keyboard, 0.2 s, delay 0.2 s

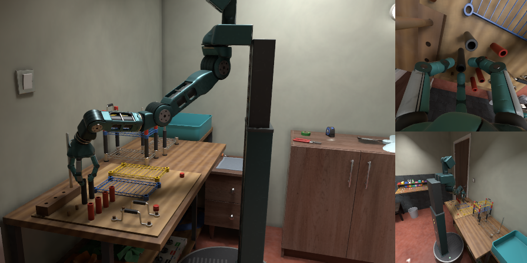R -421 494 1195, 1 100 0, 91 -1 -41, 31, tips 0 -24 152, 21 12 152, -21 12 152. Base. Camera 603, 0 24 97, 100 -2 0

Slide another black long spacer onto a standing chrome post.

> x13 thumb 0 3 0 index -2 -1 0 middle 2 -1 0
